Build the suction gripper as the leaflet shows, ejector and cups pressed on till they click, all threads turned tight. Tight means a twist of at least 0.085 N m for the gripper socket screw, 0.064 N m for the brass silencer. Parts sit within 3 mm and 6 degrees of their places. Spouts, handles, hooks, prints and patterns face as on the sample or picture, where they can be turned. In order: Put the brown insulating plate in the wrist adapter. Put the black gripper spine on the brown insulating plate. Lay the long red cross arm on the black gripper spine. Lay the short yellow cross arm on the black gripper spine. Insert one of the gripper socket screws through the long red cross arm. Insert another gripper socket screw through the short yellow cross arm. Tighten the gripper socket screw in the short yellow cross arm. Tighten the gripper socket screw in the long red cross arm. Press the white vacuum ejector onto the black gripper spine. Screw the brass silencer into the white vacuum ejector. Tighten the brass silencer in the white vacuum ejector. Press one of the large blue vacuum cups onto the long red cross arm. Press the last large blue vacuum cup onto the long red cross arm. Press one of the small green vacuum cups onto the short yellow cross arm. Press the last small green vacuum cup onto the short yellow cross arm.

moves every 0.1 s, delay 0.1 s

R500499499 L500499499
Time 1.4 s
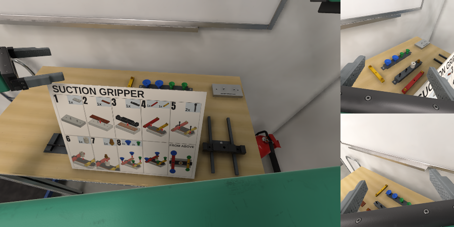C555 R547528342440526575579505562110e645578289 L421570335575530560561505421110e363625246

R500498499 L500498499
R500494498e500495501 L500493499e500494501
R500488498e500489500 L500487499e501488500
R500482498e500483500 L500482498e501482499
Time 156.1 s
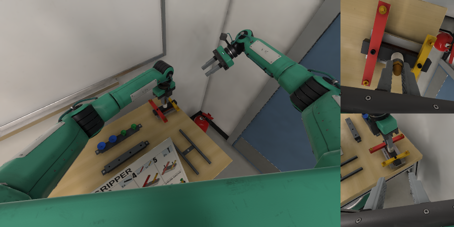C556 R540635403426564481475500597040e606590323 L489671383500600500587500549016e427609313

L499500499500558500500
L499500499500558500500
L499500499501558500500
L499500499501558500500
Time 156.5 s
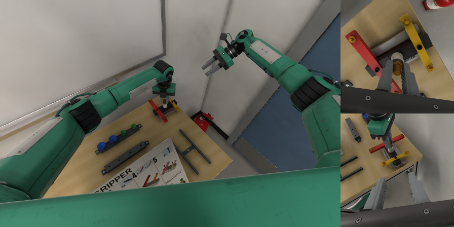C556 R540635403426564481475500597040e606590323 L489670383500600500590500457016e425604316

L498500499500559501500
L499500499500558501500
L499500499501558500500
L499500499501558500500e501496502
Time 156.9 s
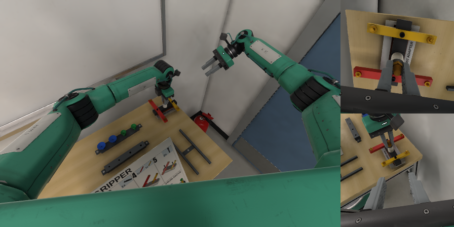C556 R540635403426564481475500597040e606590323 L489670383500600500526500404016e424600317

L499500499500558500500
L499500499500558500500
L499500499500558500500
L499500499500558500500
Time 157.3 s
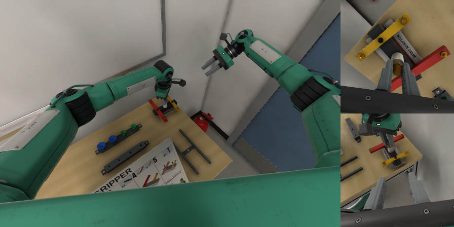C556 R540635402426564481475500597040e606590323 L489670383500600500454500411016e423597318

L499500498500559500500
L499499498501559500500
L499499498501558501500
L499499498500555501500
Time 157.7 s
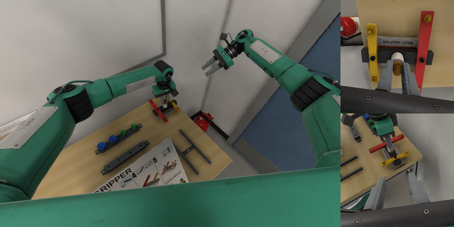C556 R540635402426564481475500597040e606590323 L489670382501600500403501477016e423594320

L499499498500540500500
L499499498500522500508
L499499498500509500500
hold
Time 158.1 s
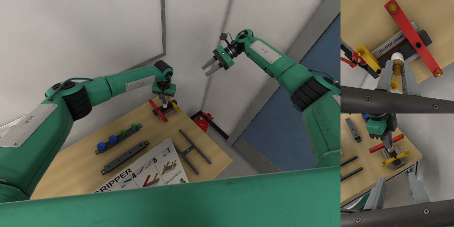C556 R540635402426564481475500597040e606590323 L490671382500600500404500526024e423593320

hold
hold
hold
L499499499500476500500
L499499499500452500500e505509497
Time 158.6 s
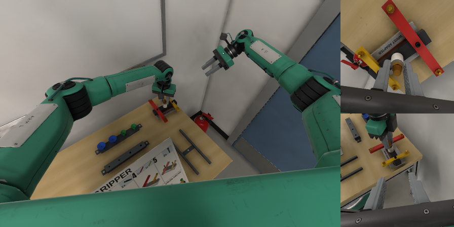C556 R540635402426564481475500597040e606590323 L489671382500600500401500515024e423593320

L499499499500441500500
L499499499500441500500
L500499499500441500500
L500499498500441499500
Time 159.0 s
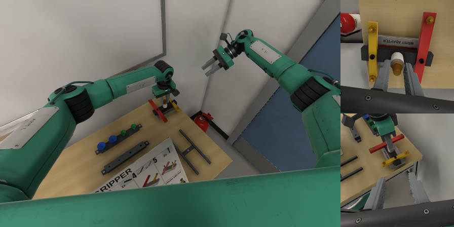C556 R540635402426564481475500597040e606590323 L490671383500600500432500427024e424596319

L499498499500442499500
L498499499500442500500
L499499499500441500500e506510496
L500499498500441500500
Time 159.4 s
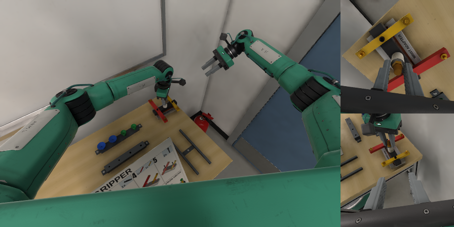C556 R540635402426564481475500597040e606590323 L489671383500600500501500400024e424599317

L500499498500441500500
L500499499500441500500
L499498499500441500500
L499498499500441500500
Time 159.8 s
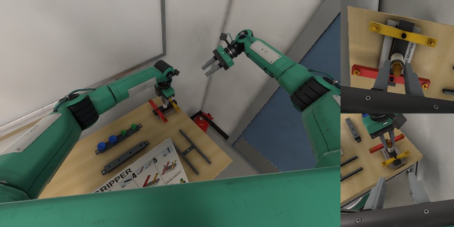C556 R540635402426564481475500597040e606590323 L490671383500600499577500436024e425603316

L499499499501441500500e506511495
L499500499501442500500
L499499499500441500500
L499499499500441499500
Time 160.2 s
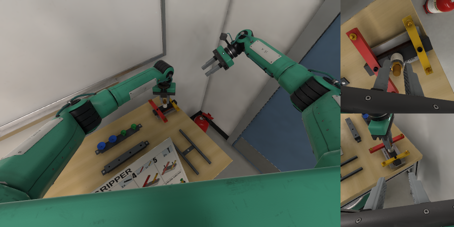C556 R540635402426564481475500597040e606590323 L490671383500600500599500516024e426607314

L499499499500441499500
L499499498500442500500
L500498498500442500500e511510495
L500499499500441500500
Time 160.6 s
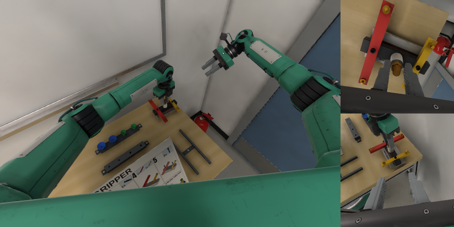C556 R540635402426564481475500597040e606590323 L490670383500600500552500586024e428611312

L499499499500441500500
L499499499500444500500
L499499498500462499500
L499499498500482499491
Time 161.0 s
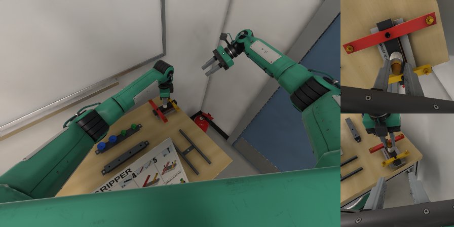C556 R540635402426564481475500597040e606590323 L490671383500600500480500598024e431615309

L499499499500494500500
hold
hold
L499499499500505500500
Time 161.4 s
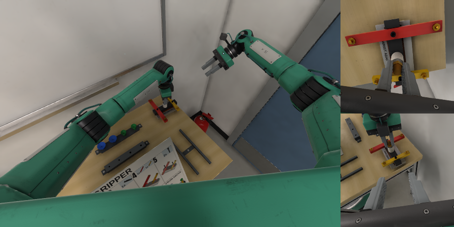C556 R540635402426564481475500597040e606590323 L490671383500600500474500597016e431615309

L499499499500525500500
L499500499501547500500
L499500499501558500500e497491506
L499500499500560500500
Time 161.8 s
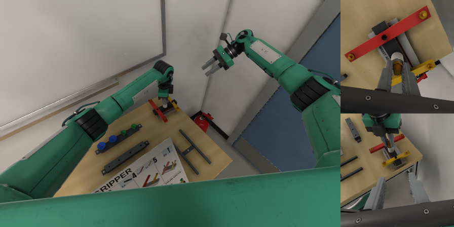C556 R540635403426564481475500597040e606590323 L490671383500600500531500595016e429612311

L499500499500561500500
L499500499501561500500
L499500500501560500500
L499500500501560500500
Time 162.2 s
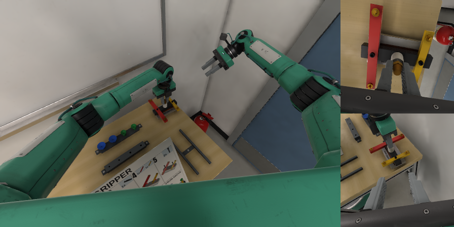C556 R540635403426564481475500597040e606590323 L489671383500600500593500536016e427608314

L499500499501561500500
L499500499501561500500e501493505
L499500499500560500500
L499499499500560500500
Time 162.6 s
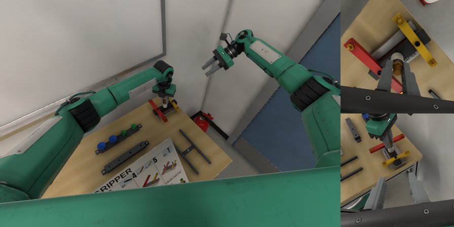C556 R540635403426564481475500597040e606590323 L490671383500600500587500451016e425604316

L499499499501560500500
L499499499501561500500
L499499499501560500500
L499499499500560500500
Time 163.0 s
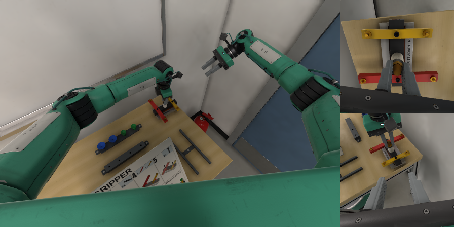C556 R540635402426564481475500597040e606590323 L489671383500600500506500400016e424600317

L499499499500561500500
L499499499501561501500
L499499499501560500500e503496502
L499499499500560500500
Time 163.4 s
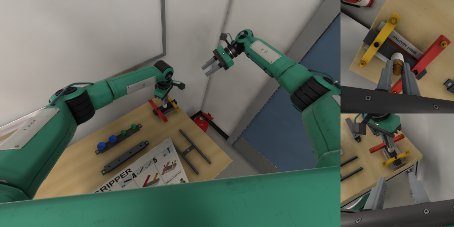C556 R540635402426564481475500597040e606590323 L489671383500600500434500425016e423597319

L499499499500560500500
L499498499500560500500
L499498499501560500500
L499498499501557500500
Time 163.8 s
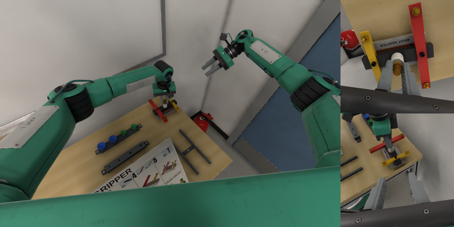C556 R540635402426564481475500597040e606590323 L490671383501600500400501503016e423594320

L499498498501541501500
L499498499500522501508
L499498499500509500500
hold
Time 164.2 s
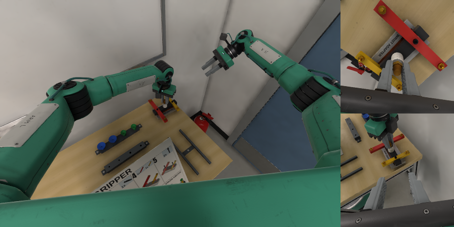C556 R540635402426564481475500597040e606590323 L490671383500600500409500542024e423592320

L499499498
L499499498500500500500
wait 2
L499499499500477500500
L499499499500454500500
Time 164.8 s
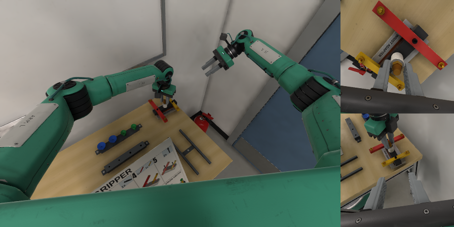C556 R540635402426564481475500597040e606590323 L489671383500600500408500540024e423592320

L499499498500444500500e504510497
L499499498500444500500
L499499498500444500500
L500499499500443500500
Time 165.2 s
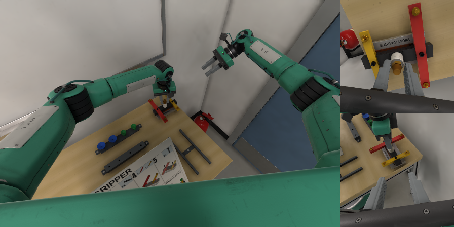C556 R540635402426564481475500597040e606590323 L489671383500600500408500461024e424595319

L500499499500444500500
L499499499501444499500
L499499499501444499500
L499499498500444500500
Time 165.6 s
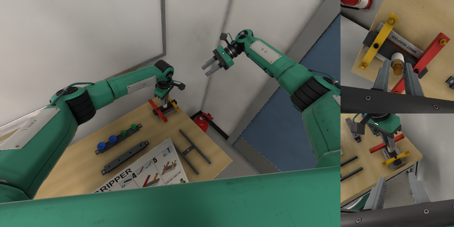C556 R540635402426564481475500597040e606590323 L489671383500600500466500406024e423598318

L499499498500444500500e506510496
L499499499500443500500
L499499499500443499500
L499499499500444500500
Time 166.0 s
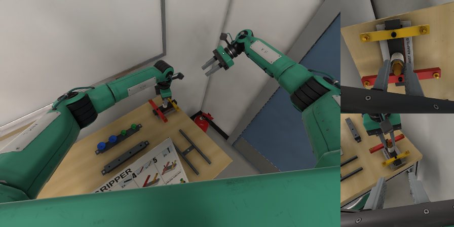C556 R540635402426564481475500597040e606590323 L490671383500600500547500411024e425602316

L499499499500444500500
L500499498500444500500
L499499498500444500500
L499499499500444500500e507511494
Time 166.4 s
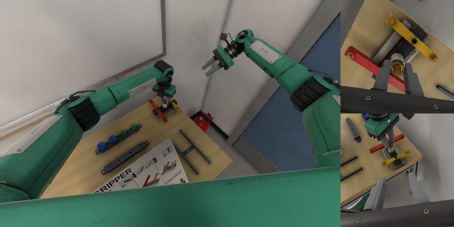C556 R540635402426564481475500597040e606590323 L490671383500600500599500484024e426605315

L499499499500443500500
L499500498500447500500
L500499499501464500500
L499499498501483500491
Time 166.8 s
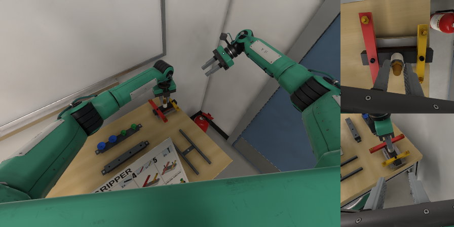C556 R540635402426564481475500597040e606590323 L489671383500600500587500549024e427609313

L499498499500494500500
L499499499500502500497
L499499499500523500500
L499499499500544500500
